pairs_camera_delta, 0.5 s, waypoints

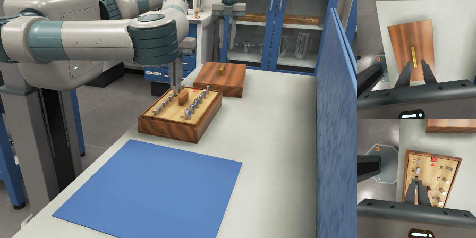R -10 -115 1097, 0 89 45, 93 16 -33, 8. L 198 -305 1309, 0 89 45, 97 11 -21, 32. Base. Camera 484, 0 -89 -45

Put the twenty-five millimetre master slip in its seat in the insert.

R: position x=+0 y=+8 z=+5 grip=-8 | L: position x=+0 y=+0 z=+0 | base forward=+0 left=+0 turn_left=+0.0
